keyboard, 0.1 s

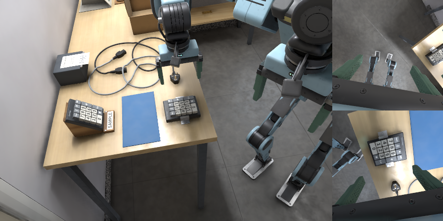R -9 537 582, 0 100 0, -99 0 -13, 110. L 198 392 309, 0 100 0, -68 0 73, 110. Base. Camera 663, -8 77 64, 99 10 0

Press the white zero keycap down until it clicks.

esc
